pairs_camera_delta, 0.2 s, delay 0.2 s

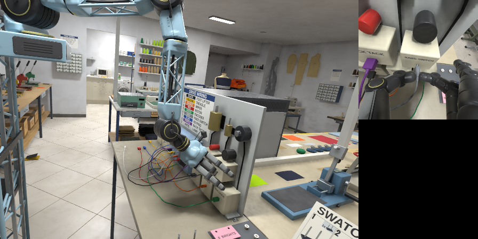R 134 217 853, 64 66 39, 42 12 -90, 5, tips 0 -17 159, 30 95 177, 0 11 161, -30 95 176. Base. Camera 565, 11 -96 -24

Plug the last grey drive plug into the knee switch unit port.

position x=+6 y=-1 z=+2 rotation rx=+0.0 ry=+0.0 rz=-0.2 grip=-5 thumb thumb_x=+0 thumb_y=+20 thumb_z=-14 index index_x=+0 index_y=+0 index_z=+0 middle middle_x=+0 middle_y=-29 middle_z=-21 ring ring_x=+0 ring_y=-1 ring_z=+0 | base forward=+0 left=+0 turn_left=+0.0
